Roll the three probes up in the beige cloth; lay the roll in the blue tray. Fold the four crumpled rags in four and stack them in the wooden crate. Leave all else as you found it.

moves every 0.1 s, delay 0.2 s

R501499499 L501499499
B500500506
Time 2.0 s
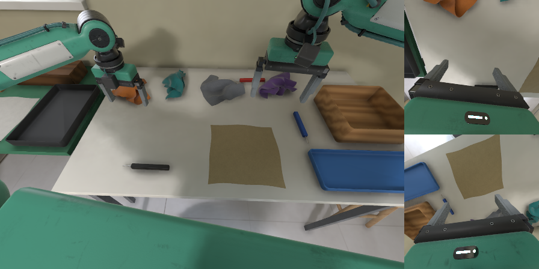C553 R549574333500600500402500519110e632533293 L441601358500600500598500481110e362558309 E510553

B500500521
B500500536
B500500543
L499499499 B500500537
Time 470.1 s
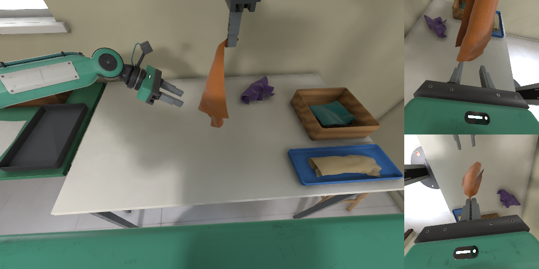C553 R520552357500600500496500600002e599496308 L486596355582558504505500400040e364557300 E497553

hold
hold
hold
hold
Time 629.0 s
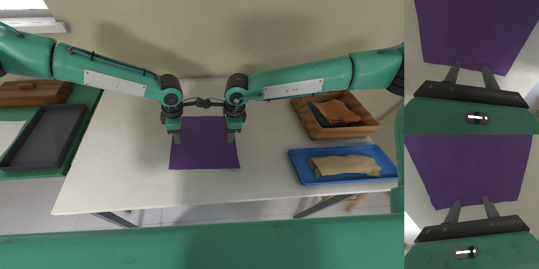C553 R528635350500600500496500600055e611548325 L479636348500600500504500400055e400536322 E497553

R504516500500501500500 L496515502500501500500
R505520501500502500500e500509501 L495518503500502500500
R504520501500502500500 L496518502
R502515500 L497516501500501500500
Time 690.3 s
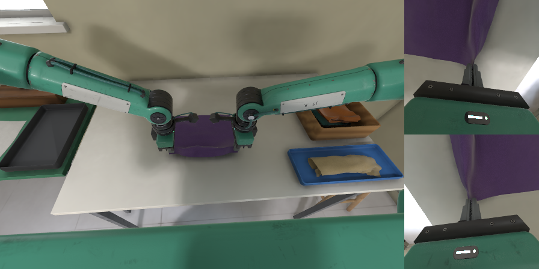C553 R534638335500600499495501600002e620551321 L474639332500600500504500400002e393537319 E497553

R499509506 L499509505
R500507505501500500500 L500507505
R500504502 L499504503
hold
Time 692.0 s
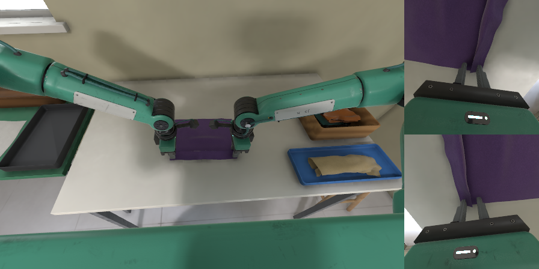C553 R534645335499600500495500600035e618554322 L474645332500600500504500400035e395541321 E497553

R501502492 L500504492
R500502493500500499510 L500504492500500500510
R500502493 L500504492
R501499494 L499502493
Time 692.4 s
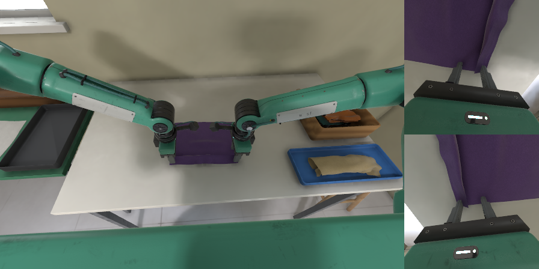C553 R534645333500600500495500600054e619554322 L474645330500600500504500400054e395541321 E497553

R501485496 L499487496
R500471499 L500472499e496480494
R499474500 L500475500
R500489499
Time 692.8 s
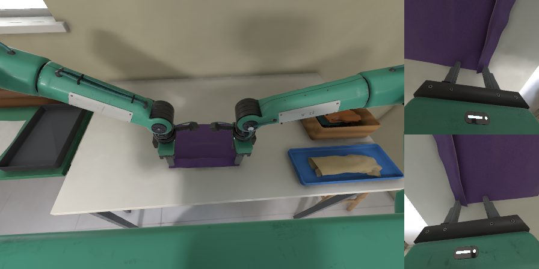C553 R534637331500600500496500600055e620551320 L474638328500600500504500400054e394537319 E497553

hold
L500500500
L500499499
hold
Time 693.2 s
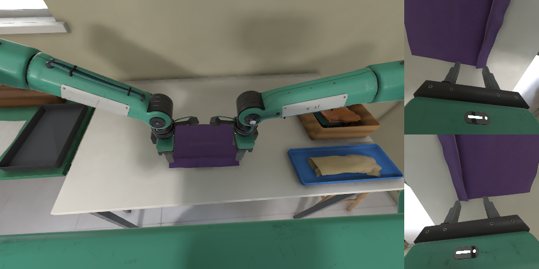C553 R534637331500600500496500600055e620550320 L474638328500600500504500400054e394535319 E497553

R498499506 L501498506
R494498519 L503498519
R491498529e488498508 L504498529
R491498532e485498509 L505497531
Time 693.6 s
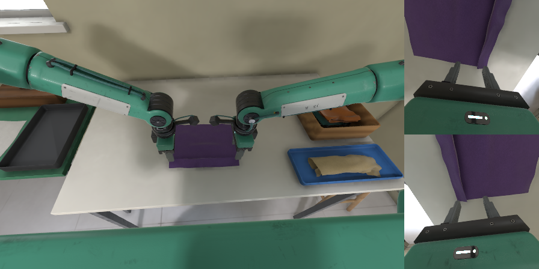C553 R532636337500600500496500600055e619550321 L475637334500600500504500400054e394536320 E497553

R491497532e488499508 L505496531
R491496531e485501509 L505496530
R493497523 L504497523
R496499511 L502498511
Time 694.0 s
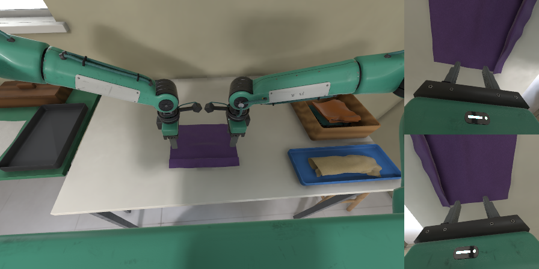C553 R529636350500600500496500600055e613550325 L477637347500600500504500400054e398537321 E497553

R499499502
hold
hold
R502507486 L501507487
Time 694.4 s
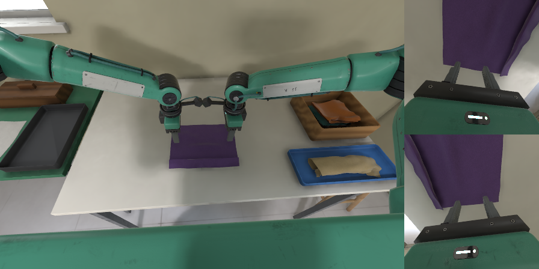C553 R528636352500600500496500600055e612550325 L478636349500600500504500400054e398538322 E497553

R504515473 L502514475
R505518467 L503516469500501500500
R504516470500501500500 L502515472e503505502
R502516480 L501518481
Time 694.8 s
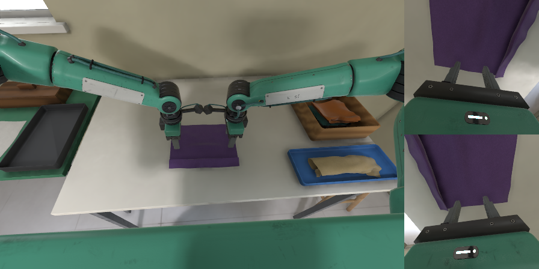C553 R530641343500600500496500600055e614553324 L478641341500600500504500400054e398540322 E497553

R500514492e497507502 L500518493
R499509499e498502502 L499511499
L499505500500500500497
R500503500500500500497 L499505500500500500496
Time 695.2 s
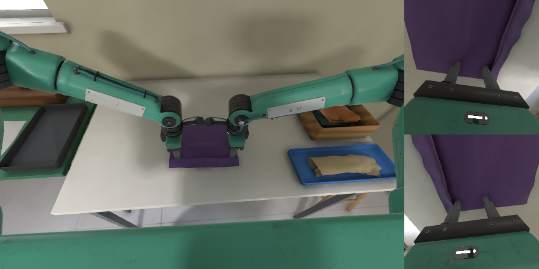C553 R530645339500600500496500600055e614555325 L479646336500600500504500400053e400542324 E497553

R500503500500500500490 L499505500500500500495
R500503500500500500495
R500503499500500500503
hold
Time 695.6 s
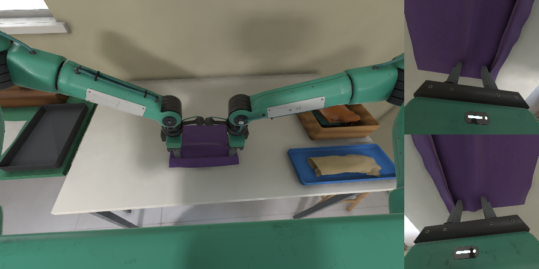C553 R530645339500600500496500600048e614554325 L479646337500600500504500400047e400542324 E497553

R500503499500500501492 L499505500501500500492
hold
hold
hold
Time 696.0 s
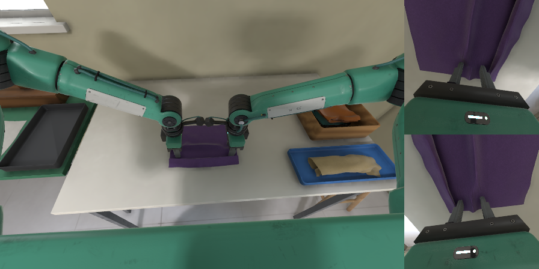C553 R530645339500600501496499600040e614555325 L479646337500600500503500400040e400541324 E497553

R501503500500500500493 L498505500500500500494
hold
hold
hold
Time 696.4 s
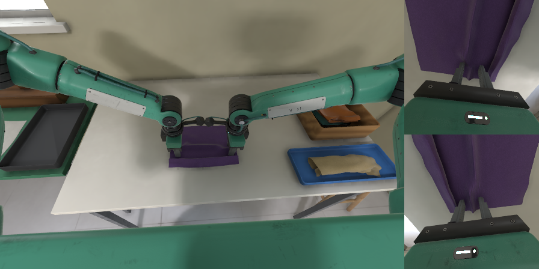C553 R530645339500600500496500600033e614555325 L479646337500600500503500400034e400542324 E497553

R500503500500500500494 L499505500500500500493
hold
hold
hold
R500503499500500500494 L499505499501500500493
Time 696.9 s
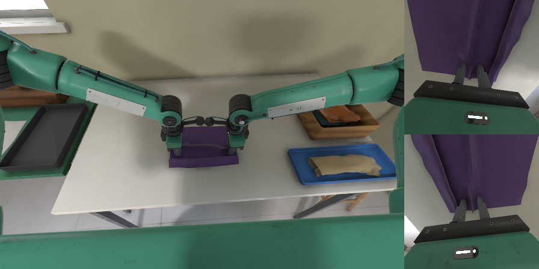C553 R530645339500600500496500600027e614555325 L479646337500600500503500400028e400542324 E497553

hold
hold
hold
R500503499500500500493 L499505500500500500494
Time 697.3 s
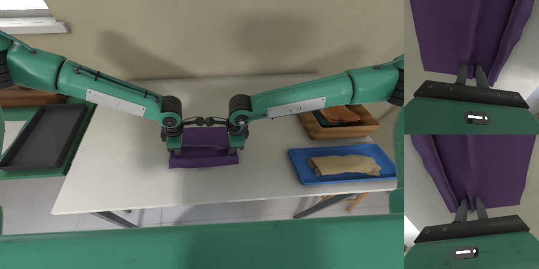C553 R530645339500600501496499600021e614555325 L479646337500600500503500400021e400541324 E497553

hold
hold
hold
R500503500499500500492 L498505500500500499492
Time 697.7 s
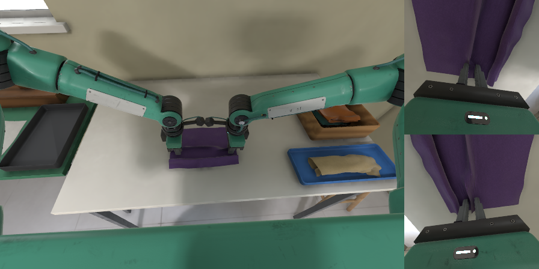C553 R530645339500600501496499600015e614555325 L479646337500600500503500400016e400541324 E497553

R500501500499500500492 L498503500500500499492
R500499499500500500495 L499502500
R500497499 L499500500
R500496499 L499499499500500500495
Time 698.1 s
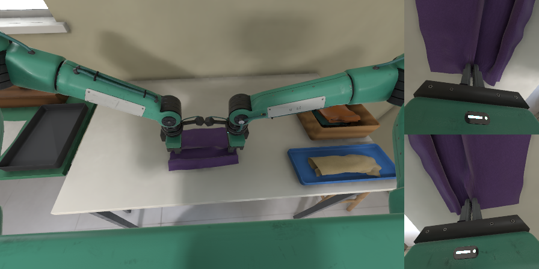C553 R530645339500600500496500600002e614554324 L479646336500600500503500400006e400541324 E497553

hold
L499499499
hold
hold
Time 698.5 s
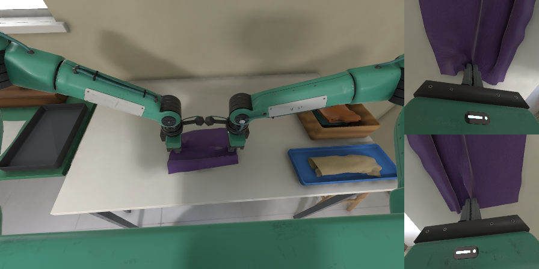C553 R530644339500600500496500600002e615554324 L478645336500600500503500400002e399541323 E497553

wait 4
R500500499
hold
R500500500
hold
R500500499
R500499499 L500498499
R500493500 L500492500
R500486500 L500485501
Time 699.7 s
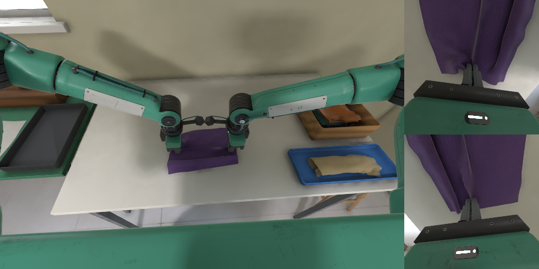C553 R530644339500600500496500600002e615554324 L478645336500600500503500400002e399541323 E497553

R500482500 L500482501
R500481501 L500481501
R500480502 L499479502e498487496
R500477503 L499477502
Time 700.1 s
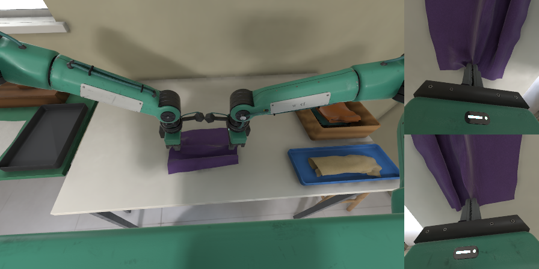C553 R530638339499600500496500600002e616551323 L479639337500600500503500400002e398538322 E497553

R500472504 L500472503
R500468505500499499500e499482498 L500467504500499500500
R500464506e500480497 L499463506
R499461507e501480496 L499461506
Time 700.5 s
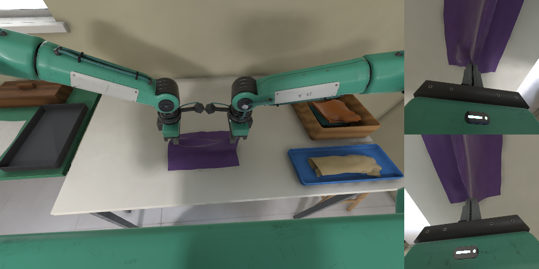C553 R530628341500600500496500600002e617545322 L478629338500600500504500400002e396531319 E497553

R499460507 L499460506
R500462507 L500462506
R500477504 L500477503
R500491501 L499491501
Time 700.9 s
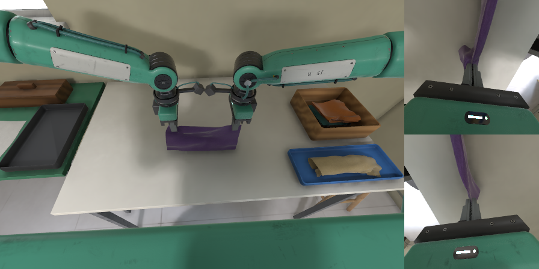C553 R530612344500600500495500600002e617537320 L478613342500600500504500400002e394524315 E497553

Le502498500
hold
R500500499
hold
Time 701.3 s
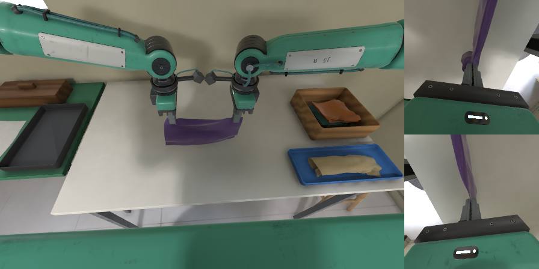C553 R530608345500600500495500600002e617536319 L478609343500600500504500400002e394522315 E497553

hold
L500500499
hold
hold
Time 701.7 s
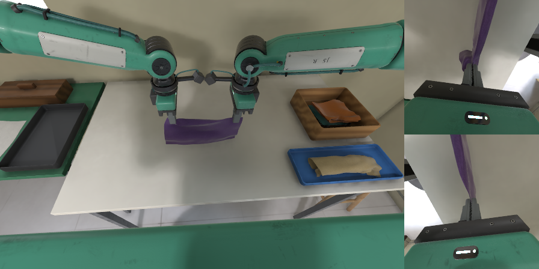C553 R530608345500600500495500600002e617536319 L478609342500600500504500400002e394522315 E497553

hold
hold
hold
hold
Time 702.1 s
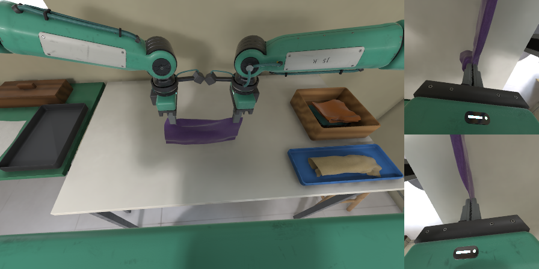C553 R530609345500600500495500600002e617536319 L478609342500600500504500400002e394522315 E497553

hold
hold
hold
hold
